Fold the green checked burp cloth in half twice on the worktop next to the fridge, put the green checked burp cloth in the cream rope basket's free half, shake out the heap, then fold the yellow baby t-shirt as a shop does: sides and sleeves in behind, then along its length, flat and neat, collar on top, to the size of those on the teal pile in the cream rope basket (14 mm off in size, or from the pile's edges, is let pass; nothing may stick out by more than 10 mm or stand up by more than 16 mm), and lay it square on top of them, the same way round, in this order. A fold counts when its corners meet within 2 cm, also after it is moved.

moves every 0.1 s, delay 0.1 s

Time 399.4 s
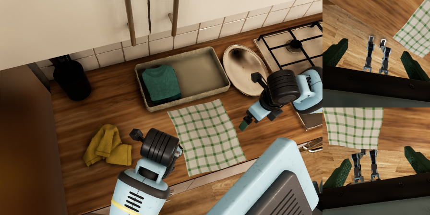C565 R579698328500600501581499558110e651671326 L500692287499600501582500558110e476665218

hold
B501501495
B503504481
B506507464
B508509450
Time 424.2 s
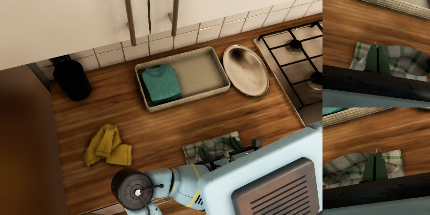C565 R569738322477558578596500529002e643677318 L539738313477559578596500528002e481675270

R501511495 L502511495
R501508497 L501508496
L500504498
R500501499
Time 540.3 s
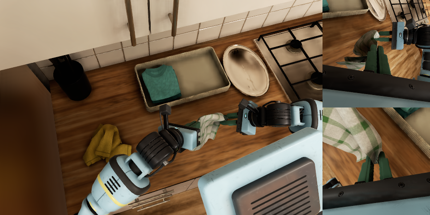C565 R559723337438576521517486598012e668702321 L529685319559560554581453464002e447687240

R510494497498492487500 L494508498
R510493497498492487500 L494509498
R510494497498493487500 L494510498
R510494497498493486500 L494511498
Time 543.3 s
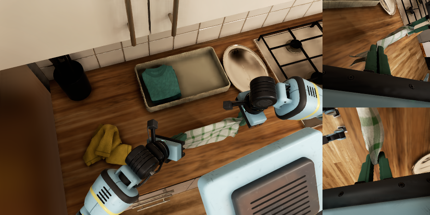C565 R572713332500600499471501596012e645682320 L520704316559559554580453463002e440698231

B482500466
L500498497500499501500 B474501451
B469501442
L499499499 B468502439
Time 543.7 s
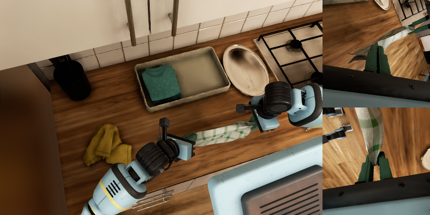C565 R585713326500600499480501598012e657682307 L532704315564560549577453456002e445698237

B472502445
B478501457
B487500474
hold
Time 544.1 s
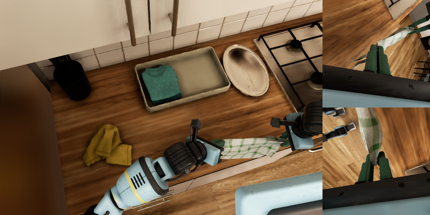C565 R606713312499600500495500600012e675682281 L552704310570560539570453445002e454698248

hold
hold
hold
hold
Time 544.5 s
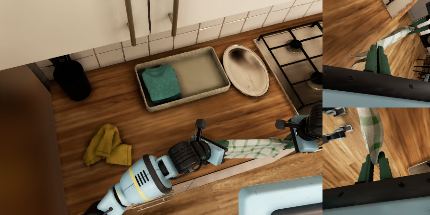C565 R610713311500600499498501600012e677682279 L555704310571560537568453444002e455698249

hold
hold
R500500500 L500500500
R500500500 L500500500
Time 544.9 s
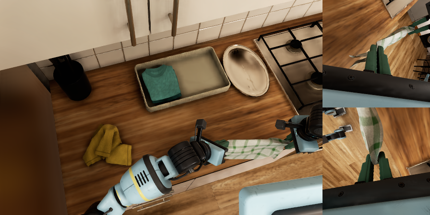C565 R610713310500600499498501600012e677682279 L555704309571560537568453444002e455698249

hold
L499499500500500500500
R497501498500499500500 L496500496499499500500
R492501494500498500500 L492500490498498499500
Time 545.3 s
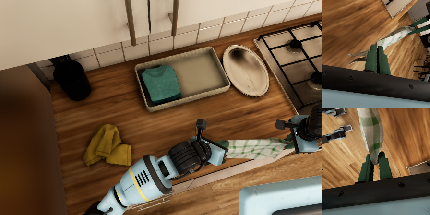C565 R610713310500600499498501600012e676681279 L555704309571560537568453444002e455698249

R486501490500496500500 L486500484497496499500
R482501487500495500500 L481500479496494499500
R480502487500495500500 L480501477495494499500
R480503488501495500500 L481503477495494499500
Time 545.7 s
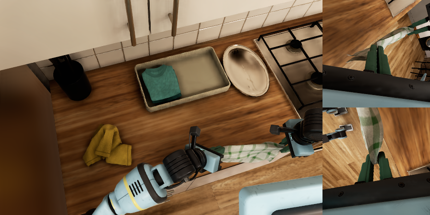C565 R604713306500600499492501600012e673681280 L550704303570560538570450450002e451699242

R480504489501494501500 L482504479495494498500
R480505490500494501500e487497502 L483505480495494498500
R481505491500494500500e487498502 L484505481495494499500
R482505493500494500500e487501503 L484505483495494499500
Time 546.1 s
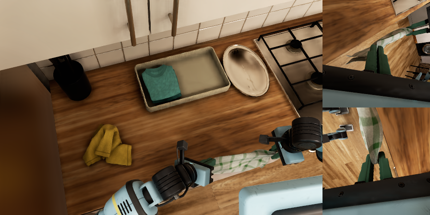C565 R595715301500600500484500599012e667680281 L542706293568561540573444460002e446703231

R482509494500495500500e486503504 L484509484495494498500
R481513496500496500500e486504504 L484513485494493498500
R482517497500496500500 L485518486493492498500
R484522497500496501500 L486523487493492498500
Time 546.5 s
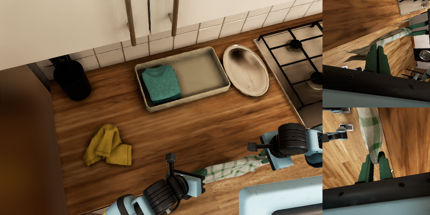C565 R587719299501600500476500597012e661681283 L535710286566562542575440472002e442706220

R489525499500497501500 L490526491495493499500
R495525500500498500500 L495526496497496499500
R499524501 L498524500498498500500
R500522501500499500500 L499523501
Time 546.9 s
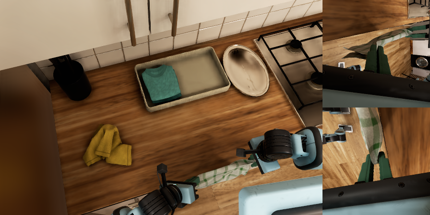C565 R582729298500600500472500596012e658687285 L531721282564564544575436484002e441711210

R500518501 L500518501
R500513501e502504501 L500514500
R500508501 L499508500
hold
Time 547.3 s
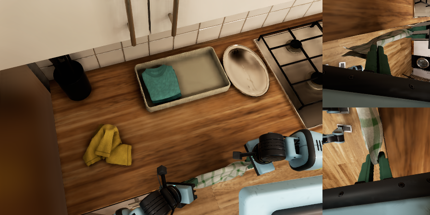C565 R582737298500600500471500596012e658690286 L531729283563564543576436485002e441712208

hold
hold
hold
hold
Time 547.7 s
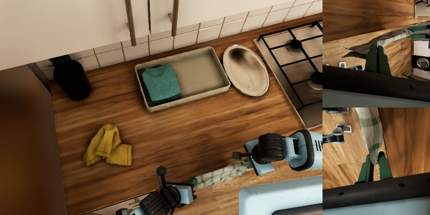C565 R582738298500600500471500596012e658691286 L531730283563564544576436485002e441712208

hold
hold
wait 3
R501503500 L500505500498499499500
R501506500 L500510500496499498500
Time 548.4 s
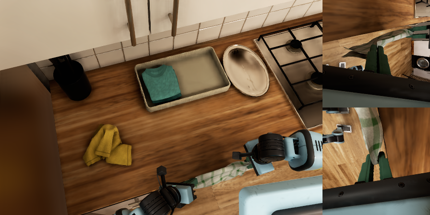C565 R582738298500600500471500596012e658691286 L531730283563564543575436485002e441712208

R500508500 L500515500495499497500
R500509501 L499518500494499497500
R500510501 L499518501493499497500
R500511501 L499517501493500496500
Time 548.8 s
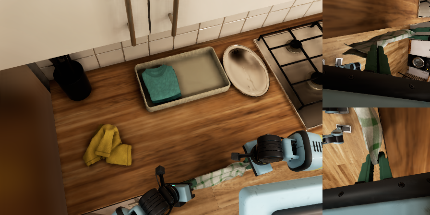C565 R582741299500600500471500596012e658692287 L531737283565565539573432492002e441713207

R500511501 L499516502493500496500
R500510502 L499515503494499497500
R499510504497500499500 L498513505494498498500
R498510507494500498500 L497512507494498497500
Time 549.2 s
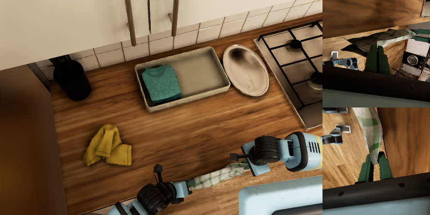C565 R582746299500600499471501596012e658695288 L531744284569565533569427499002e441713209

R497510511493500498500 L496512511494498497500
R496510514494500498500 L495511514494498497500
R496510515494500498500 L495510515494498497500
R496508515494500498500 L495509515495498498500
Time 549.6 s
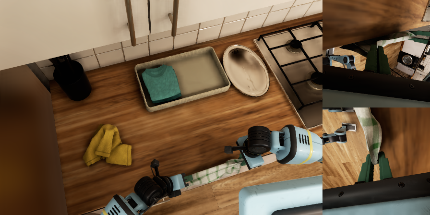C565 R580750304503599489471512595012e654699289 L529749289571564529565424508002e441714212

R496507515495500499500e485505501 L495507515496498498500
R496506514497500499500e486501500 L495507515497499499500
R497504514498500499500 L495506515497500499500e501498513
R497504514497500499500 L495506514
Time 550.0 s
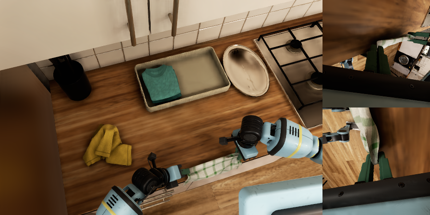C565 R578753311506598482472519594012e647702289 L527752296572564526563423514002e442715218

R496504514 L494506515498499500500
R496505514498500499500 L494507515497499500500
R496503515498500499500 L494504516498500500500
R496503515497500499500 L495504516498500500500
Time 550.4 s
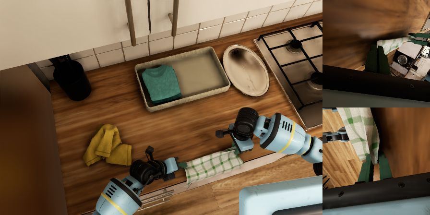C565 R576755317507597478472523593012e640704289 L525754303573564524562423516002e443715224

R497502514 L495503515498500500500
R497501512499500500500 L495502513498500499500
R498500508499500500500 L496502509
R499500505 L497501506
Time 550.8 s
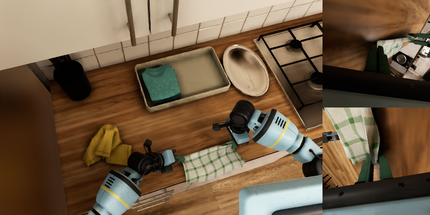C565 R575756322507596474472527592012e631706288 L523756309574564522561423518002e444715229

R500500503 L498500503
hold
hold
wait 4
R500499504500500500515
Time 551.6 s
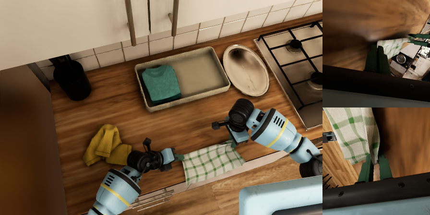C565 R574756323507596474472527592012e629706287 L523756310574564522561423518002e445715230

R499498506
R499499504 L499500500
Re497505500
hold
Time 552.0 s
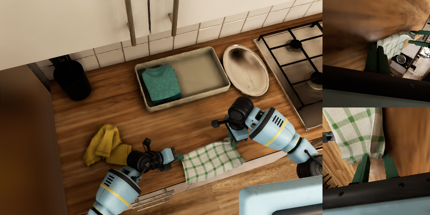C565 R574756325507596474472527592027e626706287 L522756310574564522561423518002e445715230

R499499503500500500521e494505499
R498498507 L500501500499500500500
R497494508501501500510
R499490505502502501500 L500499500
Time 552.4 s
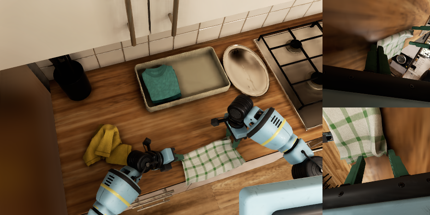C565 R574755327507596474472527592048e623708286 L522756310574564522561423519002e445715230

R501489502502503502500
R502486502502503502500
R501485502503503502505
R501485502503504503500
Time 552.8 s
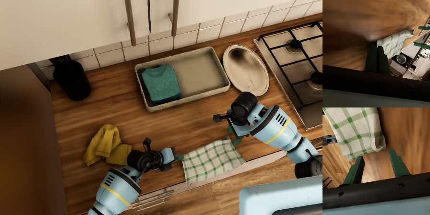C565 R574750328504597476475524594051e625706286 L523756310574564522561423519002e445715230

R501486501503505503500
R502487501503505503500
R502487500503505503500
R502487498503506504500
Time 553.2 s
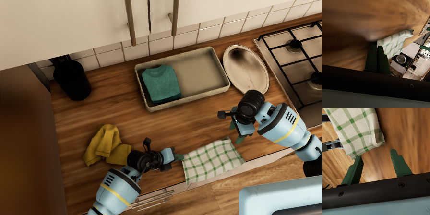C565 R575743329498598482482518597056e631703287 L522756310574564522561423519002e445715230

R502488497503506504500
R503488497503506503500
R502488497502506503500
R502489496502505503500
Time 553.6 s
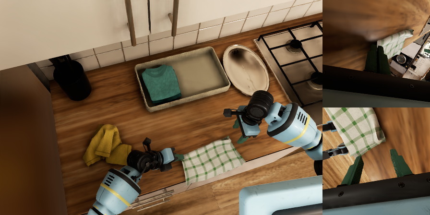C565 R576738328491599487490512599056e639701288 L522756310574564522561423519002e445715230

R502491497502504503500
R502494498502503502500
R501496499501502501500
Re502495499
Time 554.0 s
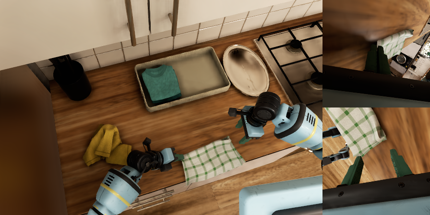C565 R576734326487599491495509599056e645699289 L522756310574564522561423519002e445715230

R500500500
hold
hold
R502500496504499500500
